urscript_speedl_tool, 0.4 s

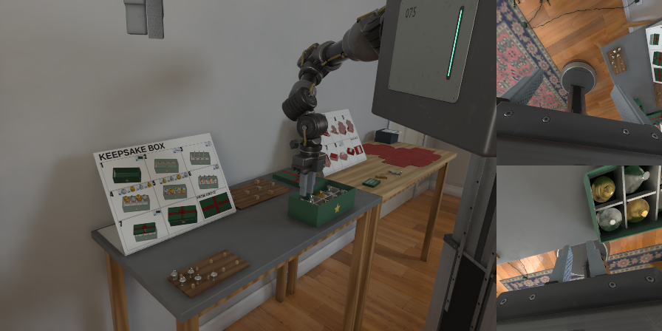R 195 410 1012, -1 100 -1, 75 1 66, 24. L -126 -28 459, -1 100 0, -8 0 100, 110. Base. Camera 546, 1 31 95, 100 -3 0

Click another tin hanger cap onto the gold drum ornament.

speedl(in_tool([-0.013, -0.244, 0.020, -0.02, 0.01, -0.64]), a=5) # right
rq_move(199) # right
speedl(in_tool([0.000, 0.000, 0.000, 0.00, 0.00, 0.00]), a=5) # left
rq_move(0) # left
set_base([0.000, 0.000, 0.000])
